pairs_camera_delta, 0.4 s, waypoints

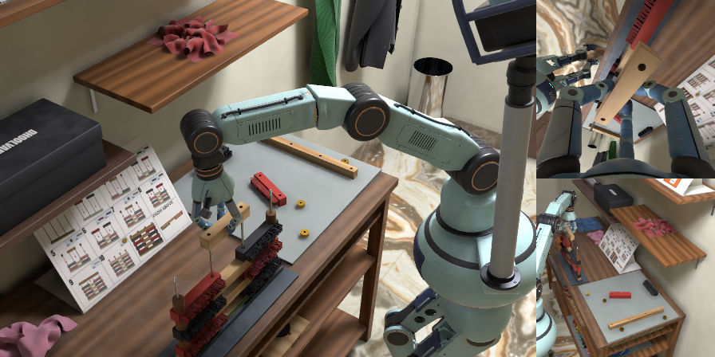R -106 100 1463, 10 76 64, -81 -31 49, 28, tips 0 -27 147, 16 11 145, -15 11 145. Base. Camera 1289, -1 -79 -61

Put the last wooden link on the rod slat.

position x=+1 y=+8 z=+6 rotation rx=-0.2 ry=+0.0 rz=+0.0 grip=-15 thumb thumb_x=+0 thumb_y=+7 thumb_z=-2 index index_x=-2 index_y=-4 index_z=-2 middle middle_x=+2 middle_y=-5 middle_z=-1
